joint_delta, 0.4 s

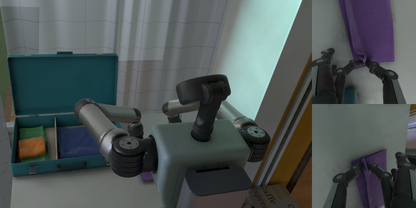R joints 85 2 -141 55 -70 45 -42, 486 -175 27, -52 -11 -85, -85 3 52, 0, tips 0 -9 145, 23 81 144, 0 7 147, -23 77 145. L joints 83 22 -114 92 -54 5 148, 465 43 35, -15 -22 -96, -97 20 10, 0, tips 0 11 143, 23 -77 145, 0 -7 144, -23 -78 145. Torso joints 786. Base. Camera -670 447 1320, 76 -28 -59, -26 -96 13

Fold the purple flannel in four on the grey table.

R503505506507503491504500t500500499i500517489m500498498r500519489 L502502501499498503498499t500492496i500489494m500512494r500488494 B500500500
